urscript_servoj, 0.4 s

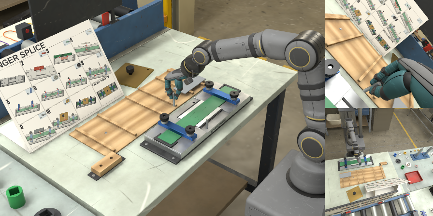R joints 2 12 6 102 -1 29 1, 548 43 88, 0 1 -100, 100 7 0, 0, tips 13 32 105, 20 46 106, 6 43 105. Torso joints 427. Base. Camera -256 1040 953, 53 -62 -58, -77 -64 -2
servoj([0.0407, 0.2041, 0.1077, 1.7884, -0.0238, 0.5038, 0.0094])
rq_move(255)
set_thumb([0.013, 0.032, 0.105])
set_index([0.020, 0.046, 0.106])
set_middle([0.006, 0.043, 0.105])
set_torso([0.427])
set_base([0.000, 0.000, 0.0000])

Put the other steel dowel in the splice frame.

servoj([0.1590, 0.1518, 0.0375, 1.8981, 0.0324, 0.4447, -0.0566])
set_thumb([0.014, 0.036, 0.104])
set_index([0.019, 0.043, 0.105])
set_middle([0.006, 0.042, 0.105])
set_base([0.000, 0.000, 0.0002])
